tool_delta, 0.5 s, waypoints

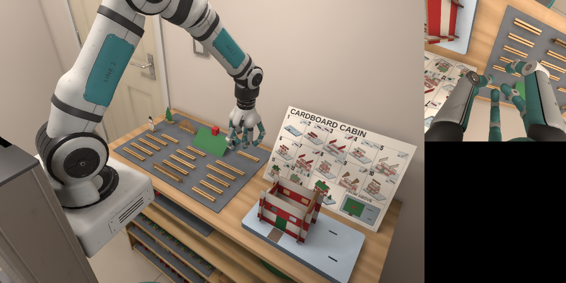R 103 581 790, 0 100 2, -33 -2 95, 19, tips 0 -16 147, 41 -13 147, 11 15 146, -11 14 147, -41 -13 147. Base. Camera 1577, -1 59 81, 100 1 0

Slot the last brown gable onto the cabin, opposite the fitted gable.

R552694534500500549500t500500500i500500500m500500500r500500500l500500500 B500500500
